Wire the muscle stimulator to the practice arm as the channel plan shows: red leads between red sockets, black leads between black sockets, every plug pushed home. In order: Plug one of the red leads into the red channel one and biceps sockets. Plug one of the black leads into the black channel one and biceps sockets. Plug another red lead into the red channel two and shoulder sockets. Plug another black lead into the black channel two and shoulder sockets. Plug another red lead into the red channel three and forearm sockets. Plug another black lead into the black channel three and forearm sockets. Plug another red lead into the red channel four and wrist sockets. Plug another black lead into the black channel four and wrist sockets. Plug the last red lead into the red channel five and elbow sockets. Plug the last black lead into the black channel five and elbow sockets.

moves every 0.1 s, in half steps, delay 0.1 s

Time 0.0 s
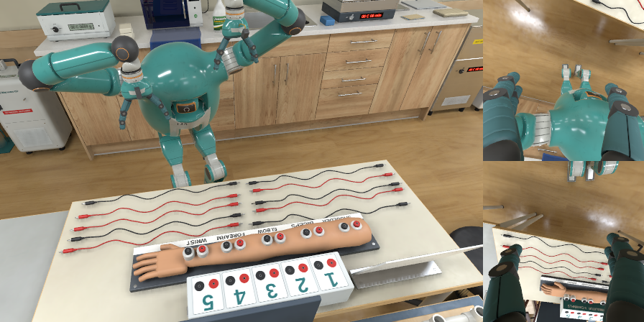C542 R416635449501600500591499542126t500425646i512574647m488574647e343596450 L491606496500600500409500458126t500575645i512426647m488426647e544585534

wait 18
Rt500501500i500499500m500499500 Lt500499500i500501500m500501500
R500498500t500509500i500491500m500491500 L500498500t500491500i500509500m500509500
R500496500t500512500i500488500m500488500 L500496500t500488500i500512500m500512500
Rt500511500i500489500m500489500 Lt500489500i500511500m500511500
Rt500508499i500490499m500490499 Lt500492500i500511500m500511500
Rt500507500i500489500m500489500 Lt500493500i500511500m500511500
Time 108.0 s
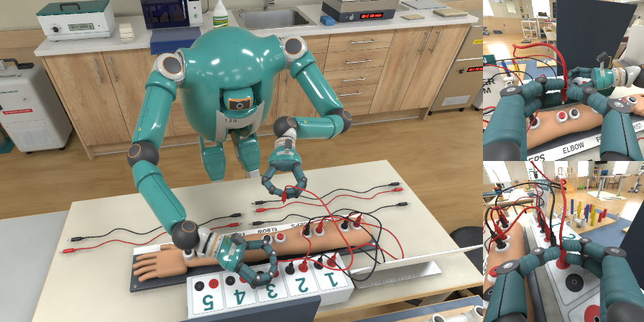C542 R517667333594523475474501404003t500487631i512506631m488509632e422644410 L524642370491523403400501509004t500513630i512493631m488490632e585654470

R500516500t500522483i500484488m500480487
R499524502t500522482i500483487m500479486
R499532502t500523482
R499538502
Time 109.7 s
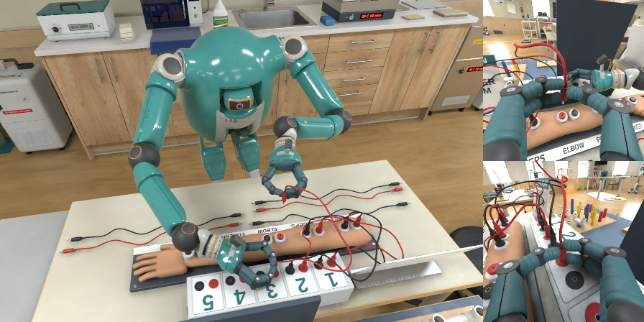C542 R517668333594522475474501404003t500487631i512506631m488509632e422645411 L524642370491523403400501509004t500513630i512493631m488490632e585654470

Rt500517488i500487492m500484490
R500498500
R500498500
hold
Rt500520486i500486490m500482489
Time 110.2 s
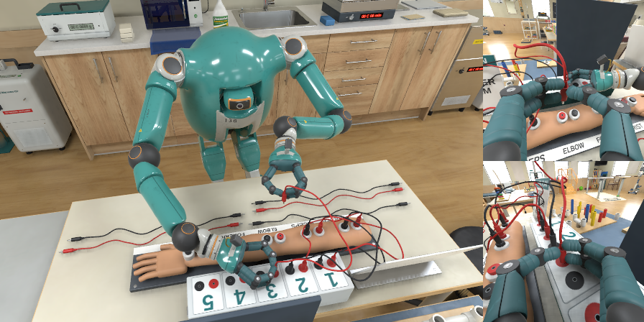C542 R517668333594522475474501404003t500487631i512506631m488509632e422645411 L524642370491523403400501509004t500513630i512493631m488490632e585654470

Rt500521484i500484489m500480488
Rt500523482i500483488m500479486
Ri500482487
hold
R500500500
R500512500
R500524500
R500526500
R500524500
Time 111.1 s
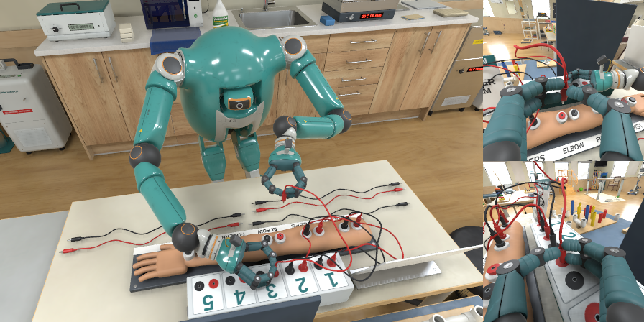C542 R517668333595520475474501404003t500487631i512506631m488509632e423646411 L524642370491522403400501509004t500513630i512493631m488490632e585654470

R500516500
R500506500i500483487
R500502500t500517487i500489491m500486490
R500498500t500504496i500502497m500499496
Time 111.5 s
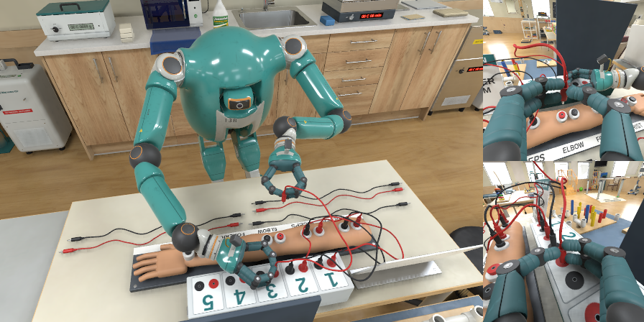C542 R517668333594521475474501404003t500487631i512506631m488509632e422645411 L524642370491523403400501509004t500513630i512493631m488490632e585654470

Rt500494498i500512499m500508498
Rt500492499i500513500m500510499
R496500500t500491500i500512501m500510500
R492502502t500496500i500505500m500505500
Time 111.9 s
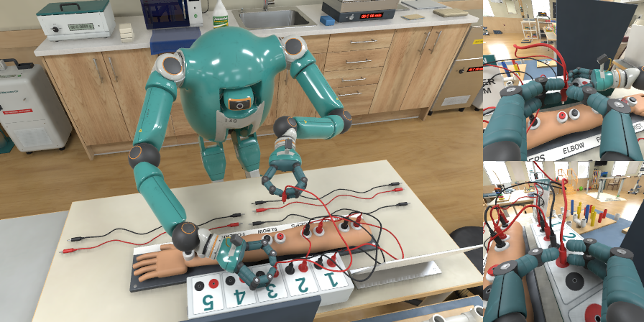C542 R517668333594521475474501404013t500484629i512514630m488514630e422645411 L524642370491523403400501509004t500513630i512493631m488490632e585654470

R482496506i500501500m500501500
R476482509t500501500
R469460509e452472499
R468438511501500503500
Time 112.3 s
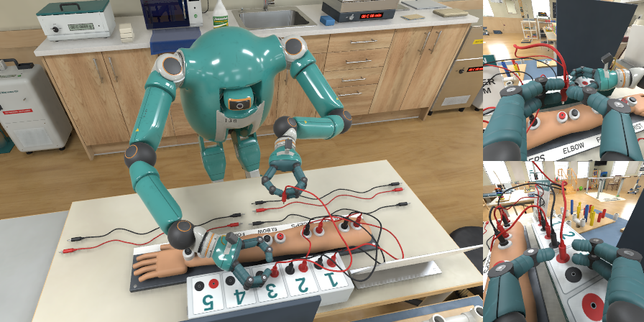C542 R514666334594522474474501404022t500480629i512519630m488519630e418645411 L524642370491523403400501509004t500513630i512493631m488490632e585654470

R468422518499498509500
R466418529498496518500
R461426542498496529500
R453438553498496538500
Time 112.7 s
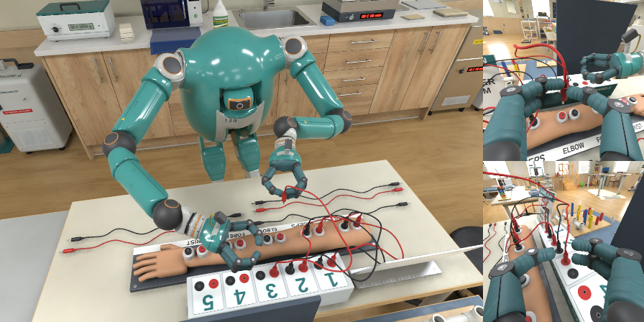C542 R507651338593528475475499403021t500480629i512519630m488519630e404631410 L524642370491523403400501509004t500513630i512493631m488490632e585654470

R446458561498494546500
R444474564498494550500
R443488566498494553500
R444494564498494553500e478422521 L498500499
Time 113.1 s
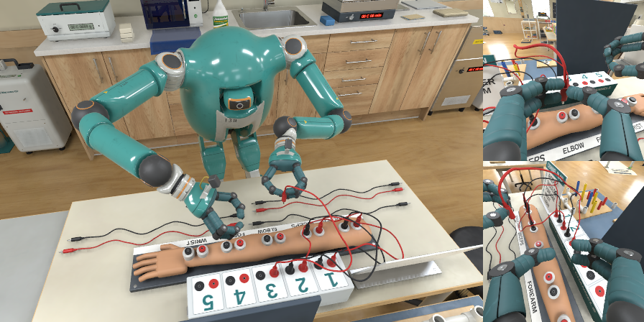C542 R496642351580555477480488403021t500480629i512519630m488519630e392607413 L524642370491523403400501509004t500513630i512493631m488490632e585654470

R446496565498492553500e487436518 L487500494
R446496565498492553500 L472502488
R445500567498494553500 L448506478e455500470
R445504567498494553500 L423508469499498502500e434498462
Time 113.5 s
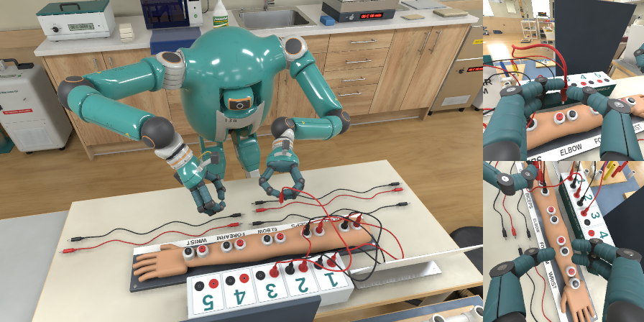C542 R483641365554581478491480402021t500480629i512519630m488519630e388594418 L521642369491523403400501509004t500513630i512493631m488490632e582654469

R443514571497494552500 L410514464e419498460
R442526575497494552500 L410524464502500501500t500487491m500513493e415502467
R441534577498494550500 L423542469e418522488
R441538577499494548500 L439556477t500485490i500511493m500514492e426536506
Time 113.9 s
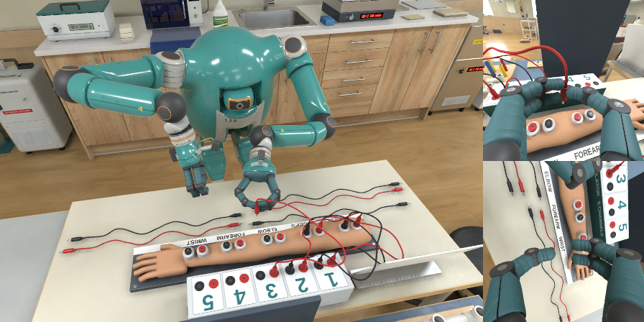C542 R469645380521595477504476403021t500480629i512519630m488519630e387588420 L504646361492523403400500509004t500513630i512493631m488490632e566654460

R445538572499494544500 L462562486t500484489i500513492m500515491
R451534564499494539500 L479554492i500512492e465532519
R465524546500496531500 L492536498t500487492i500510494m500512493e477526519
R478516529500498519500 L498520499e486520515
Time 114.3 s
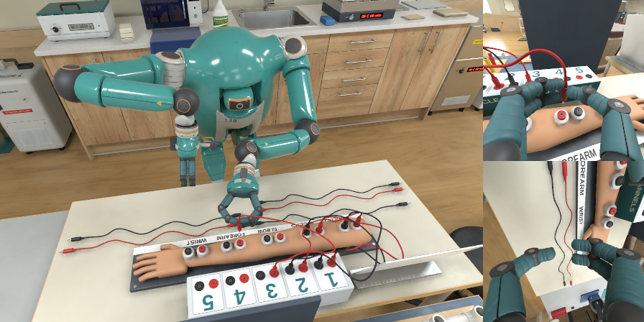C542 R456653395490596475516476404021t500480629i512519630m488519630e388588419 L494657357492523403400500509004t500513630i512493631m488490632e554661462

R489508514499500509500 L501506498
hold
L499498502
hold
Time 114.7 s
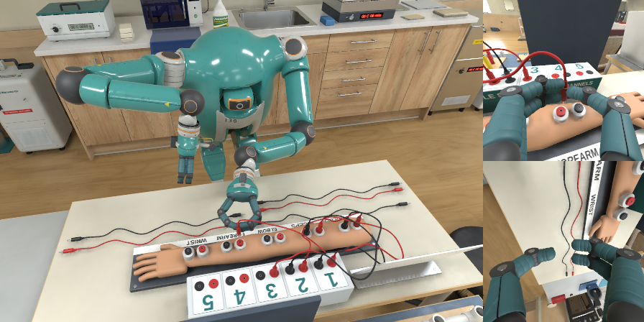C542 R453655399482595474518477404021t500480629i512519630m488519630e389588418 L494660357492523403400500509004t500513630i512493631m488490632e552663464

hold
L503506499499500502500
L503514499
L504522498500498504500
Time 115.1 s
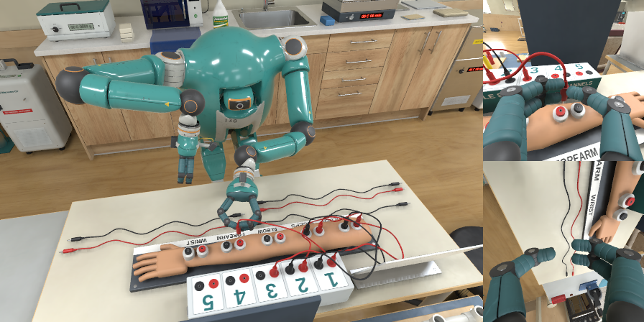C542 R453655399482595474518477404021t500480629i512519630m488519630e389588418 L494660357491523403400500509004t500513631i512493631m488490632e552664465

L503526499e490518517
L504524498500500504500e487520518
L504520498e488516516
L501518498
